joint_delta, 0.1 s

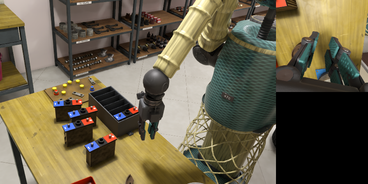R joints 155 -14 5 114 15 -40 -60, 652 -96 158, 0 -1 -100, -86 51 0, 25. Torso joints 545. Base. Camera 1235 328 835, -63 -53 -57, -70 71 11

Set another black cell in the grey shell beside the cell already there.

R479502546455460488641500 T501 B500500500
